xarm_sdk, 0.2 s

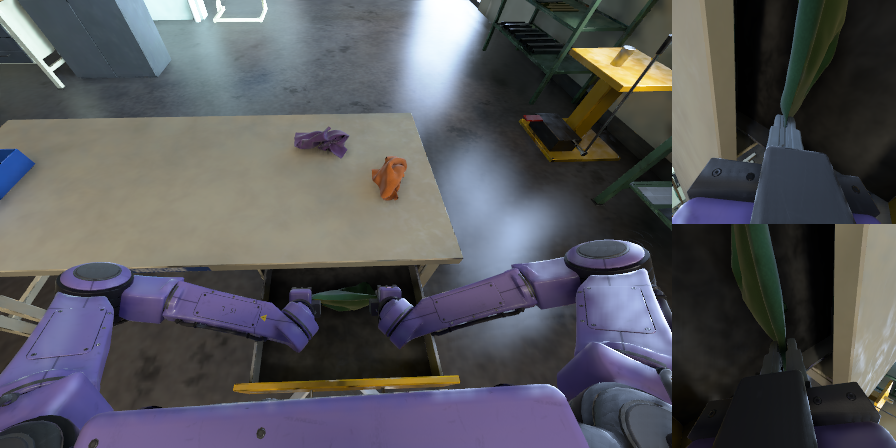R 367 -143 777, 56 -1 -83, 83 -2 56, 11. L 374 68 777, 56 -1 -83, -83 3 -56, 4. Base. Head -3 54. Camera 123 -4 1475, 58 -3 -81, -5 -100 0
right.set_servo_cartesian([367.5, -143.1, 777.3, 146.2, -0.1, 88.7])
right.set_gripper_position(101)
left.set_servo_cartesian([373.9, 68.1, 777.3, -145.7, 0.3, -91.6])
left.set_gripper_position(32)
base.move(0.0, 0.0, 0.0)
head.move(-3.0, 54.4)

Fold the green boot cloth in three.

right.set_servo_cartesian([370.9, -140.7, 798.2, 147.2, -0.1, 88.2])
right.set_gripper_position(60)
left.set_servo_cartesian([376.9, 69.5, 798.8, -147.0, 0.1, -91.6])
left.set_gripper_position(0)
base.move(-0.2, 0.0, 0.0)
